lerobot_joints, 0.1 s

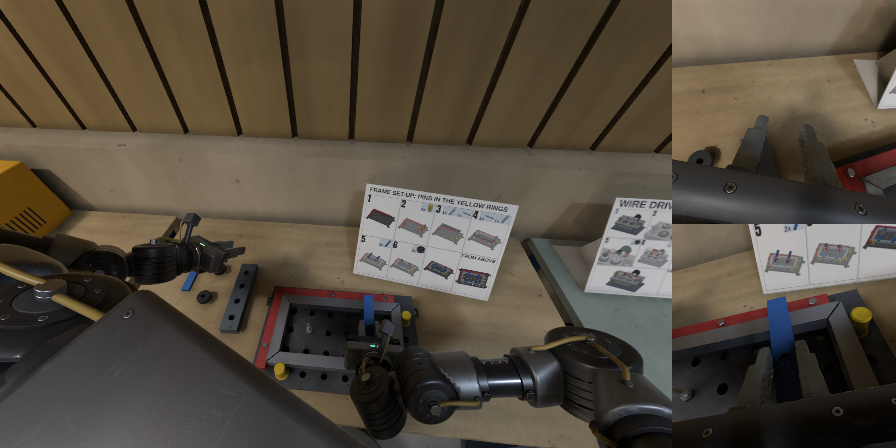R joints 60 -1 -116 116 -16 -95 -62, 377 94 119, 73 35 -58, 42 -91 0, 25. L joints 59 100 -120 132 25 -29 -108, 365 499 184, 79 0 -62, 0 -100 0, 34. Torso joints 830. Base. Camera 121 40 727, 61 35 -72, 50 -87 0
{"right_j1.pos": 60.2, "right_j2.pos": -0.8, "right_j3.pos": -116.3, "right_j4.pos": 115.5, "right_j5.pos": -15.6, "right_j6.pos": -94.6, "right_j7.pos": -61.9, "right_grip.pos": 22, "left_j1.pos": 59.5, "left_j2.pos": 100.3, "left_j3.pos": -119.7, "left_j4.pos": 132.4, "left_j5.pos": 24.9, "left_j6.pos": -28.7, "left_j7.pos": -108.2, "left_grip.pos": 31, "t1.pos": 829.9, "forward.pos": 0.0, "left.pos": 0.0, "turn_left.pos": 0.0}

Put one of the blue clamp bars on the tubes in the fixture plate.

{"right_j1.pos": 60.5, "right_j2.pos": -1.1, "right_j3.pos": -117.1, "right_j4.pos": 115.2, "right_j5.pos": -15.7, "right_j6.pos": -94.3, "right_j7.pos": -61.0, "right_grip.pos": 0, "left_j1.pos": 59.5, "left_j2.pos": 100.3, "left_j3.pos": -119.7, "left_j4.pos": 132.4, "left_j5.pos": 24.9, "left_j6.pos": -28.7, "left_j7.pos": -108.3, "left_grip.pos": 31, "t1.pos": 830.0, "forward.pos": -0.2, "left.pos": 0.0, "turn_left.pos": 0.0}
